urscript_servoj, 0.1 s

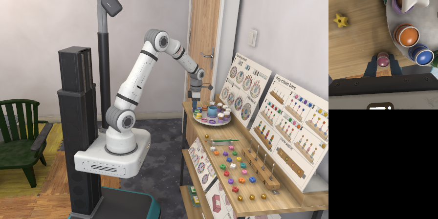R joints -52 25 104 0 50 42, 400 423 18, -1 0 -100, 18 -98 0, 27. Torso joints 290. Base. Camera 473 -1038 655, -16 90 -41, 98 18 2
servoj([-0.9040, 0.4398, 1.8140, -0.0054, 0.8643, 0.7309])
rq_move(192)
set_torso([0.290])
set_base([0.000, 0.000, 0.0000])

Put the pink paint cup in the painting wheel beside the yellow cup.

servoj([-0.9049, 0.4304, 1.8103, -0.0051, 0.8770, 0.7315])
rq_move(199)
set_base([0.000, 0.000, 0.0001])
